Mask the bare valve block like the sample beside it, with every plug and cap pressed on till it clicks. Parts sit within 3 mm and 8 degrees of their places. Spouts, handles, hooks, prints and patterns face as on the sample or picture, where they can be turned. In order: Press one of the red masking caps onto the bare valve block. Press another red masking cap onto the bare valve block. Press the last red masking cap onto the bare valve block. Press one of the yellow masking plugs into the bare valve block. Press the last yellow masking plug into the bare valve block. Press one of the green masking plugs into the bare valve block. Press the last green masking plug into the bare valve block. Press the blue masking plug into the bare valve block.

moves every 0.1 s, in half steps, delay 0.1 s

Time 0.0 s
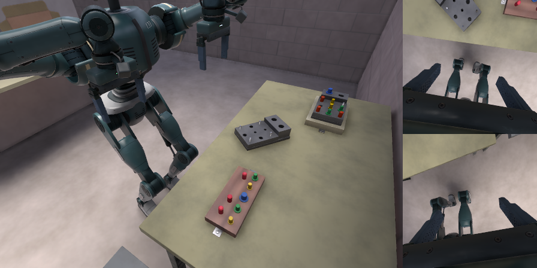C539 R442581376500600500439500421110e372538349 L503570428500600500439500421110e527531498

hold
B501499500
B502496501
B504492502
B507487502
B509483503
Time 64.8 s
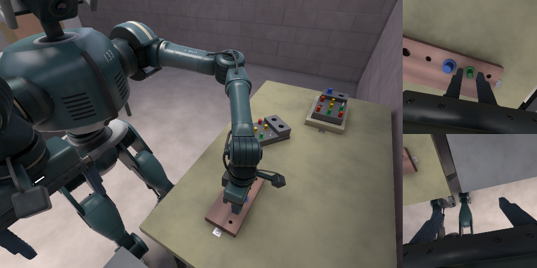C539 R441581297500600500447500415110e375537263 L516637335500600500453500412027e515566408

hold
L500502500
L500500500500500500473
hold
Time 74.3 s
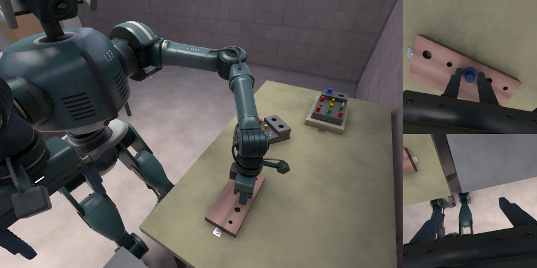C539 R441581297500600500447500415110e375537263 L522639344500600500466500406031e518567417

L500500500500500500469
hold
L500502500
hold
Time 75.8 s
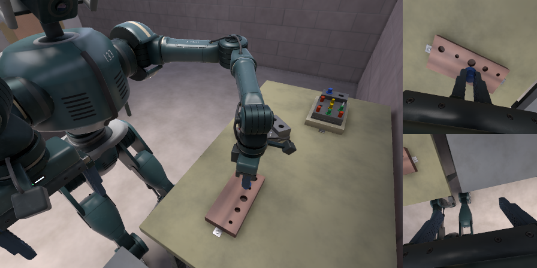C539 R441581297500600500447500415110e375537263 L525620349501600500466500406015e519557426

L546492594e503490586
L550500599e498494589
L548500600e493500585
L545502599e489500579
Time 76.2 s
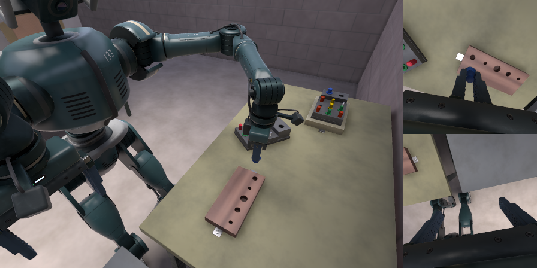C539 R441581297500600500447500415110e375537263 L535617370500600500466500406015e519556445

L548500600
L548500600
L548500600
L547500598
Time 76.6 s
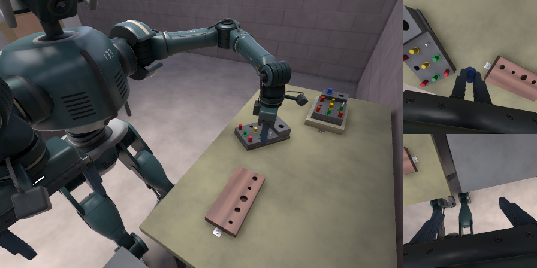C539 R441581297500600500447500415110e375537263 L545617392500600499466499406015e515556462

L548500600
L548500600
L547500598
L547502598
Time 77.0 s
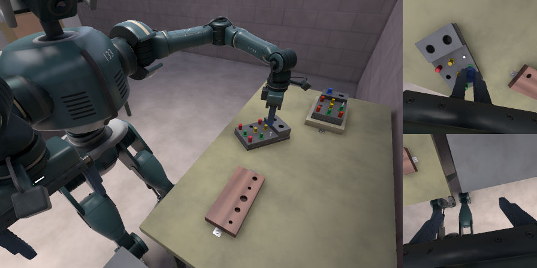C539 R441581297500600500447500415110e375537263 L555617411500600499466500406015e511557472

L542506592
L528512563
L517518534503500501500
L509512513
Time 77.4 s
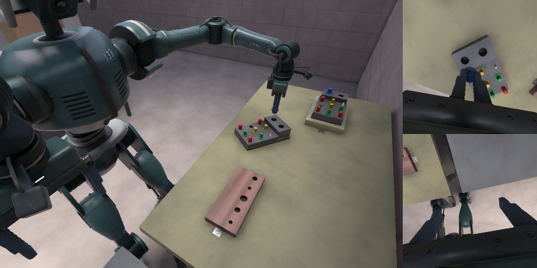C539 R441581297500600500447500415110e375537263 L564619430500600499466499406015e506558478

hold
hold
L499500498
hold
L500508500
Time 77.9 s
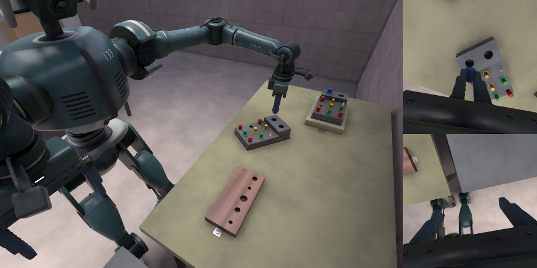C539 R441581297500600500447500415110e375537263 L565620431500600500466500406015e507559478

L503514501
L504520502
L503524501
L502524499
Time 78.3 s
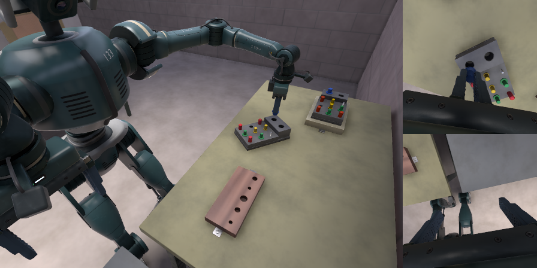C539 R441581297500600500447500415110e375537263 L565624431500600500466500406015e507560477

L500522500
L500520500
L500518500
L500518500
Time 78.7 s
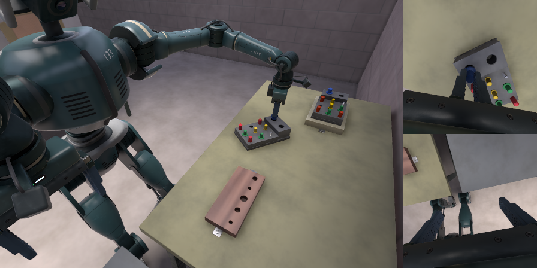C539 R441581297500600500447500415110e375537263 L565629431500600500466500406015e507561477

L500518500e502498499
L500520500
L498520501
L499528503
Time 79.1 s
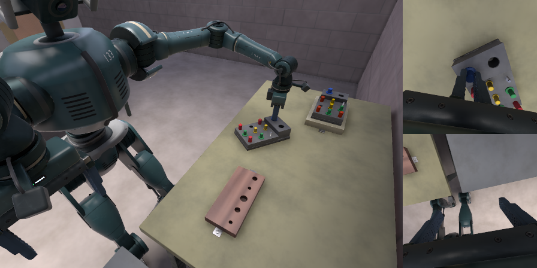C539 R441581297500600500447500415110e375537263 L565632431500600500466500406015e508561476

L498536504
L498546504
L499554506501500502500
L497554507
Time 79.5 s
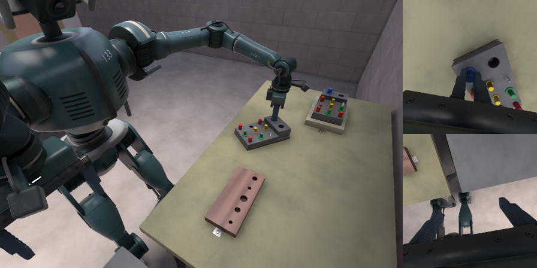C539 R440581297500600500447500415110e375537263 L565632431501600499466500406015e508561476

hold
hold
hold
L498534504
L498518501
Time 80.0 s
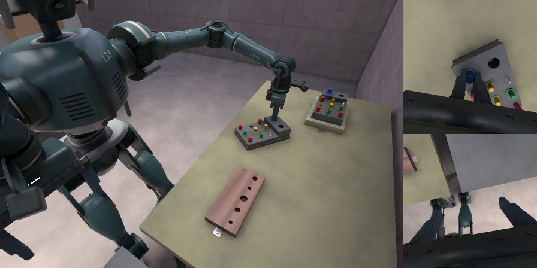C539 R440582297500600500447500415110e375538263 L566633431501600499466499406015e508562477

L498506501
L500496500
L499494498
hold
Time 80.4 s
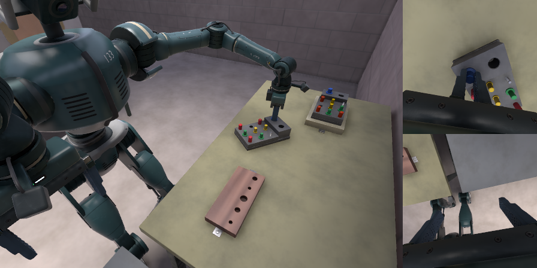C539 R441581297500600500447500415110e375538263 L565633431501600499466500406015e507562477

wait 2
L499494498501500502514
L500496500
L500498500
L498502501
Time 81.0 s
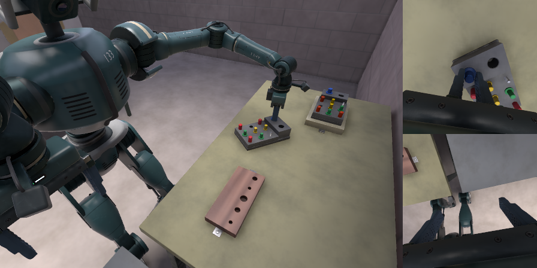C539 R441581297500600500447500415110e375537263 L566632431501600499466499406029e508561477

L498492501
L498474501501500502521
L498448501
L498426501
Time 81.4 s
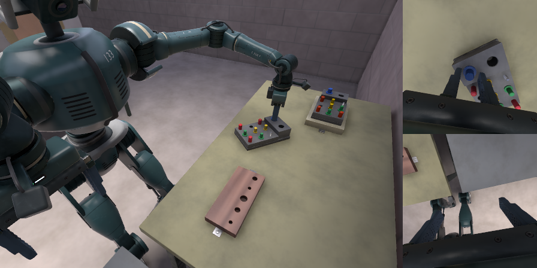C539 R441581297500600500447500415110e375537263 L565629431500600500466500406037e507561477

L492418505
L480418510
L470422517
L466430522
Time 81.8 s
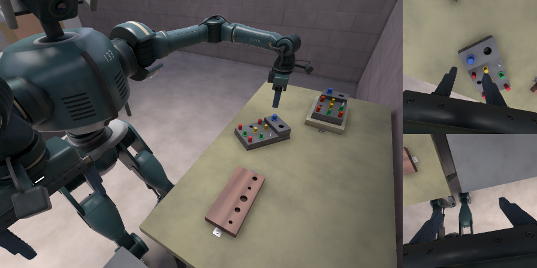C539 R441581297500600500447500415110e375537263 L562610433500600500466500406050e504556482

L473450517
L480472510
L491488504
hold
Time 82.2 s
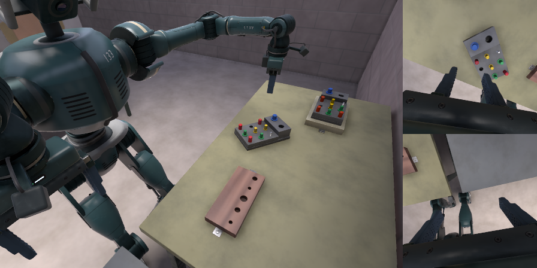C539 R441581297500600500447500415110e375537263 L557600436500600500466500406050e501555485

hold
hold
hold
hold
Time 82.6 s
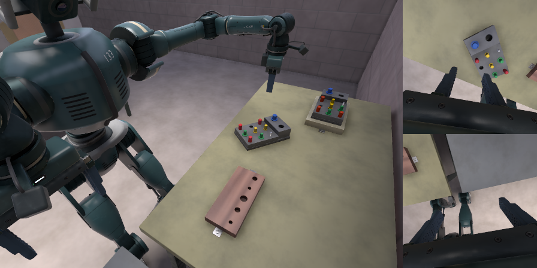C539 R441581297500600500447500415110e375537263 L557600436500600500466500406050e501555485

hold
hold
hold
hold
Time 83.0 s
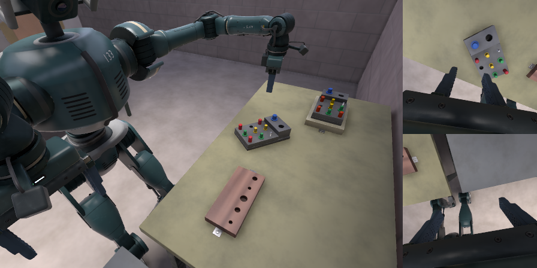C539 R441581297500600500447500415110e375537263 L557600436500600500466500406050e501555485

done
